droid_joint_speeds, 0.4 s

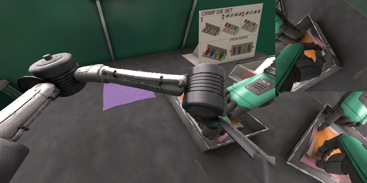R joints 99 71 -70 113 111 -94 -71, 447 -259 44, 12 -24 -96, -41 87 -27, 4, tips 15 47 124, 24 65 126, 6 65 125, -10 41 62, -21 40 56. L joints 106 16 -85 119 72 -72 40, 362 -130 25, -5 12 -99, -42 90 13, 0, tips 32 -78 95, 29 -110 121, 6 -40 64, -10 -38 59, -22 -38 55. Torso joints 111. Base. Head 12 28. Camera 225 19 338, 67 18 -72, 20 -98 -7

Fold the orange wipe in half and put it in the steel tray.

[0.01, -0.01, 0.00, -0.01, -0.03, -0.03, 0.01, 1.00, 0.000, 0.000, 0.000, 0.000, 0.000, 0.000, 0.000, 0.000, 0.000, 0.000, 0.000, 0.000, 0.000, 0.000, 0.000, 0.00, 0.03, 0.00, 0.04, 0.00, 0.00, 0.01, 1.00, 0.000, 0.000, 0.000, 0.000, 0.003, 0.000, 0.000, 0.000, 0.000, 0.000, 0.000, 0.000, 0.000, 0.000, 0.000, 0.000, 0.000, 0.000, 0.000, 0.00, 0.00]
